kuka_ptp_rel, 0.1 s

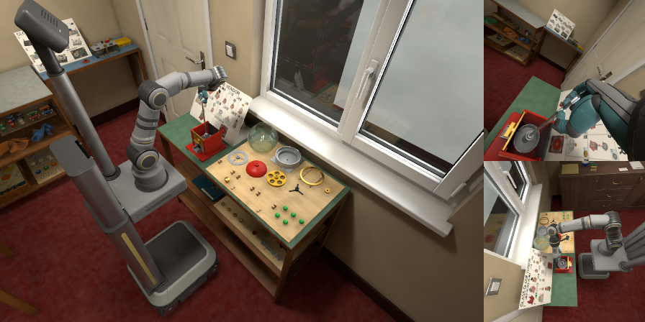R joints 2 18 3 87 38 78 -80, 458 119 1116, -20 4 -98, 24 97 -1, 5, tips 14 26 90, 15 52 92, 6 36 62. Torso joints 586. Base. Camera -182 -845 1920, 47 49 -74, 73 -69 0

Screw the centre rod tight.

PTP_REL {A1 -0.27, A2 1.57, A3 0.57, A4 -2.31, A5 -1.21, A6 2.35, A7 -2.33}
GRIP(1.8)
SET_thumb({thumb_x 0.0, thumb_y -2.3, thumb_z 0.1})
SET_index({index_x 0.2, index_y -2.2, index_z 0.2})
